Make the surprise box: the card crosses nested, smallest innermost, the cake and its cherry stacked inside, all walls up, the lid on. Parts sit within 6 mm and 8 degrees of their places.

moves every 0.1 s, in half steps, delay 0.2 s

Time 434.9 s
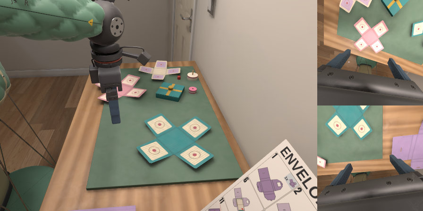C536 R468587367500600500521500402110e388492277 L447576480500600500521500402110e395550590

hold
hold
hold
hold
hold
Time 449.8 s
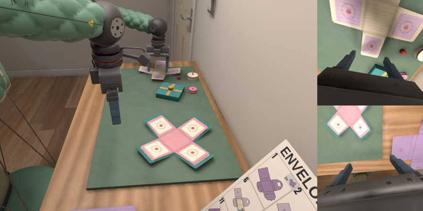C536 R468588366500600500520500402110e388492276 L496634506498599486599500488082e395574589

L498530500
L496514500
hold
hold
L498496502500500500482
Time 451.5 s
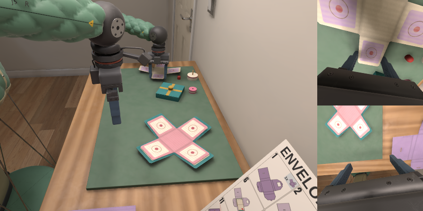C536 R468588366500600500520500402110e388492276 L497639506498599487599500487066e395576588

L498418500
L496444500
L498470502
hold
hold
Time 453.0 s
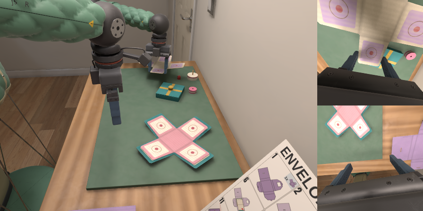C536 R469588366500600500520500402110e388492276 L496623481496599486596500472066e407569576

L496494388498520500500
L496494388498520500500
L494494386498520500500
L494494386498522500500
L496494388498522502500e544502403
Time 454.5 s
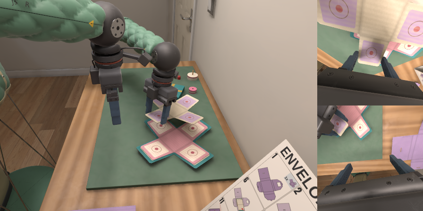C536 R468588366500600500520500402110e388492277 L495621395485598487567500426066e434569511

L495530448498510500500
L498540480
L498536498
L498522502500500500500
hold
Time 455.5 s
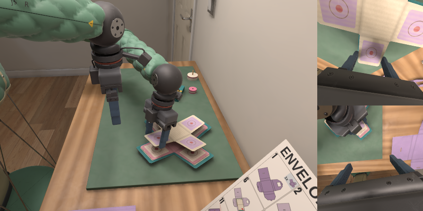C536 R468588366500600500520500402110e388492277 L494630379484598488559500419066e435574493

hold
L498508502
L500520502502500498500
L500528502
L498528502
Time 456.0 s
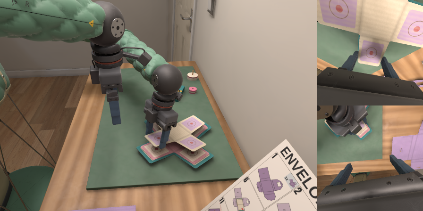C536 R468588366500600500520500402110e388492277 L494632379484598488559500419066e434575493

L496528502
L498526502
L498518502
L498512502
hold
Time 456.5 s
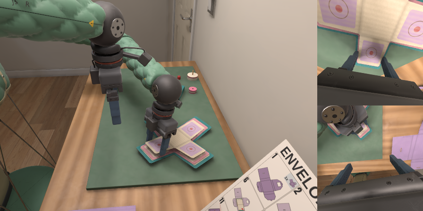C536 R468588366500600500520500402110e388492277 L495639380484598489559500419066e434578493

L498500502500498500510
L496496500500498500507
hold
hold
L498496502
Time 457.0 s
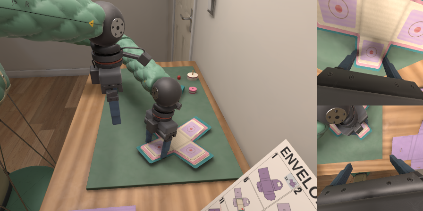C536 R468588366500600500520500402110e388492277 L494641379484598489560500420073e434579492

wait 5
L498478502
L498454504500502498497
L502420514
L509406532500502498500
L521426570502506496500
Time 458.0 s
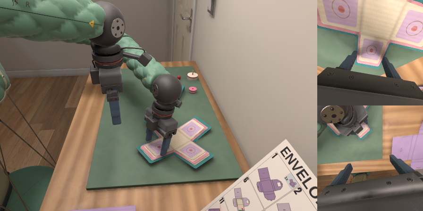C536 R469588366500600500520500402110e388492277 L495637380485598489559500420073e434577493

L534464603504510494500
L546488627504512492500
L546496627504512492500
L544496625504512492500
L544496627504512492500
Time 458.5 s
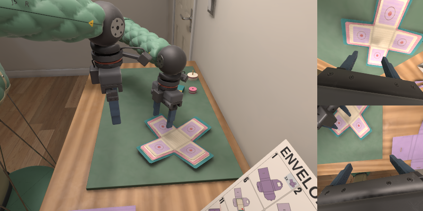C536 R468588367500600500520500402110e388492277 L503623402489599492553499415070e434567512

L542496623504512492500
L544498627504512492500
L544496629504512490500
L544496625504512490500
L546496625504512492500
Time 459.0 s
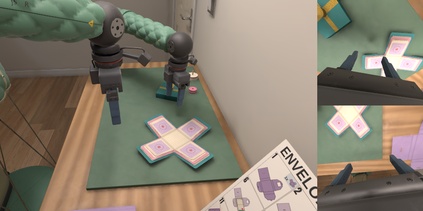C536 R468588366500600500520500402110e388492277 L515623434496600496544498410070e430565532

L544496625504512492500
L544496627506512490500
L544496629506510490500
L544498625504510492500
L544498627504512492500
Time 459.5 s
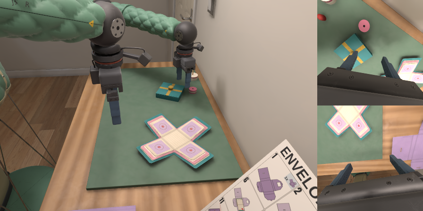C536 R468588366500600500520500402110e388492277 L526623464503600499534498406070e425564545

L544498627504512490500
L544498623504512490500
L542502617504512492500
L534510599504510494500
L519524558
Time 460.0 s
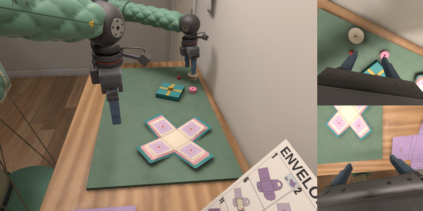C536 R468588366500600500520500402110e388492276 L539623499511599502523499403070e419563557

L506534526502502496500
L500524504
L498506502
hold
hold
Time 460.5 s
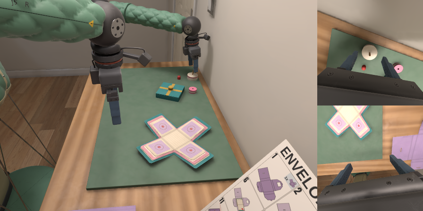C536 R469588366500600500520500402110e387492276 L543629509514599503520500402070e418566559

hold
hold
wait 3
L496512500
L496530502498500500500
L498548502
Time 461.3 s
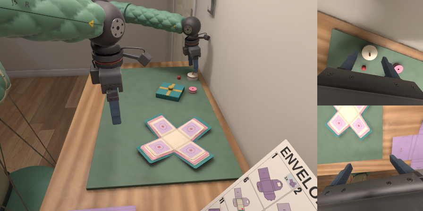C536 R468588366500600500520500402110e388492276 L543629509514599503520500402070e418566559

L498550502
L496542500
L496528500
L498512500
hold
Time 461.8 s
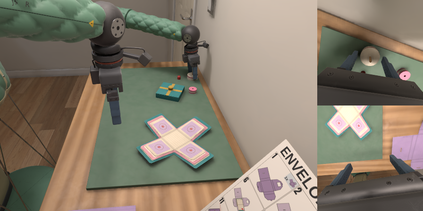C536 R469588366500600500520500402110e387492276 L543641509514599502520499402070e418572558

hold
L496496502500498500481
hold
L498496502500500500500
hold
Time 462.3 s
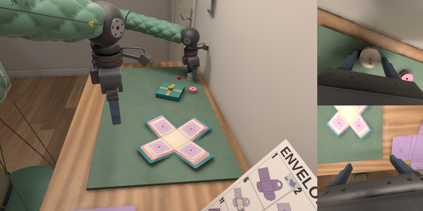C536 R468588366500600500520500402110e388492276 L543642509514599502521500402064e418573558

hold
hold
L496496500500500500497
L496496500500500500497
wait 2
L498480502
L498456500
L496424496
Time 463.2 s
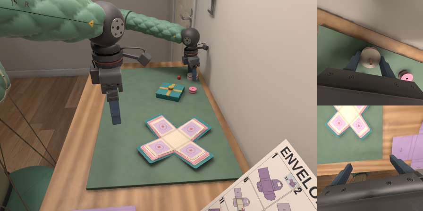C536 R468588366500600500520500402110e387492276 L543642509513599503520500402054e419572558

L492408484
L485420452
L475448418
L470478398
L470492394
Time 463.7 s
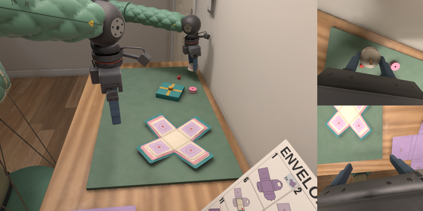C536 R468588366500600500520500402110e387492276 L542625505514599502520500402054e419564558

L468498392
L468496392
L466496389
L466496389
L468496390
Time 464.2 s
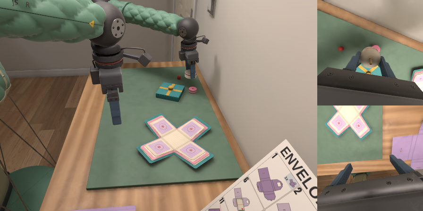C536 R469588366500600500520500402110e388492276 L535623478514599503520500402054e423563550

L470498392
L468498390
L468496390
L468496390
L468496392
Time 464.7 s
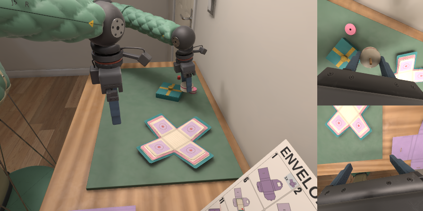C536 R468588366500600500520500402110e388492277 L526623446514599503520500402054e429563533

L468496392
L468496390
L468496390
L468496394
L468498394
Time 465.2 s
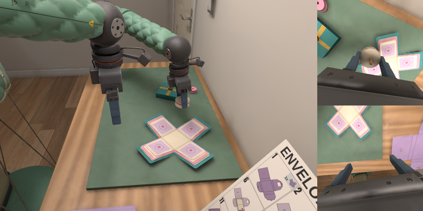C536 R468588366500600500520500402110e388492277 L520623420513599503520500402054e433563518

L470502402
L479520428
L485536460
L494544488
L496538498
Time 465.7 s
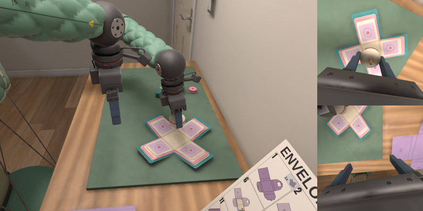C536 R468588366500600500520500402110e388492277 L513626394514599503520500402054e435565498

L498522502
hold
hold
hold
hold
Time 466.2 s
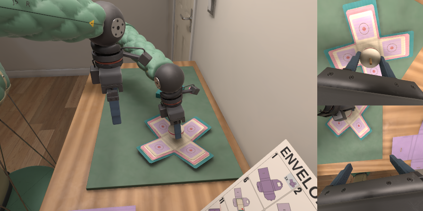C536 R468588366500600500520500402110e388492277 L512633393514599503520500402054e435568498

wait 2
L498508502
L498520502
L498528502
L498526502
L498522502
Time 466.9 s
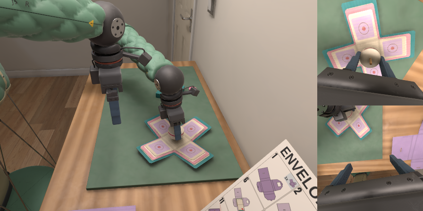C536 R468588366500600500520500402110e388492277 L512635393514599502520500402054e435569497

L498514502
hold
L498498502500500500511
hold
hold
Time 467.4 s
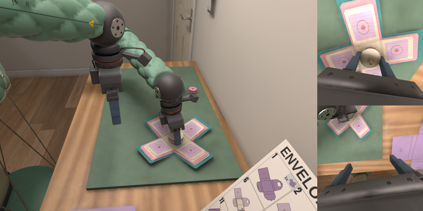C536 R468588366500600500520500402110e388492277 L513641393514599503520500402054e435572497

hold
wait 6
L496480500
L498458502
L500426508
L504408522500500500487
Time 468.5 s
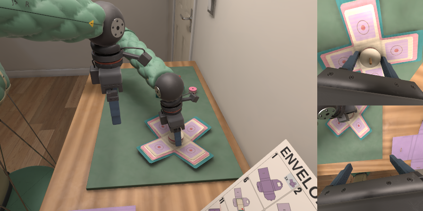C536 R468588366500600500520500402110e388492277 L513639393513599503520500402065e435570497

L515422556
L525454592
L534480617
L536492621
L536496619
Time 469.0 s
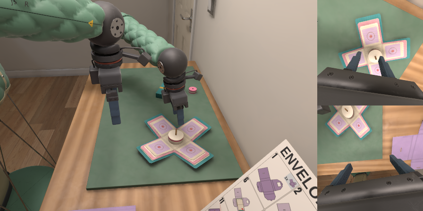C536 R468588366500600500521500402110e388492277 L516623403513599503520500402052e435562506

L534496617
L534496617
L536496621
L534498619
L536496623
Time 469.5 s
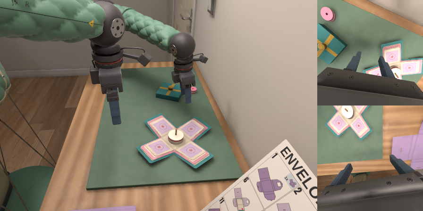C536 R468588366500600500520500402110e388492277 L526623434513599503520500402052e431562526

L534496617
L534498615
L530506604
L523518584
L513528548
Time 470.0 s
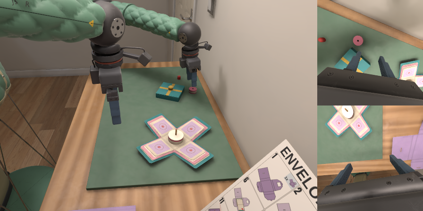C536 R468588366500600500520500402110e388492277 L535623464513599502520500402052e427562540

L502534518
L498522502
hold
hold
hold
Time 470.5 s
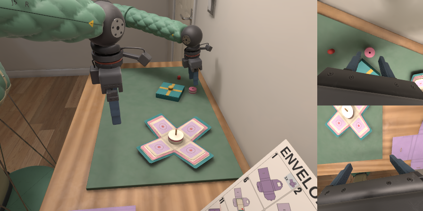C536 R469588366500600500520500402110e388492276 L539630476513599503520500402052e425565544

hold
hold
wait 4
L496512500500500498500
L498530500
L498546502
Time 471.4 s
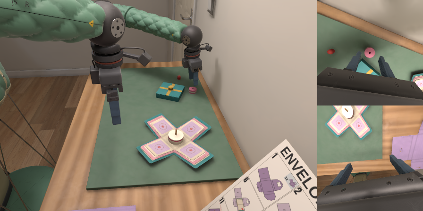C536 R468588366500600500520500402110e388492276 L539630475513599503520500402052e425565544

L498548502
L496542502
L496526500
L498510500
hold
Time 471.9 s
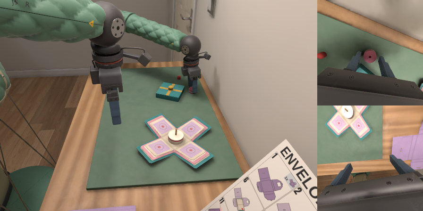C536 R469588366500600500520500402110e388492276 L539640475514599503520500402052e425571544

hold
L496498502500500500480
hold
hold
hold
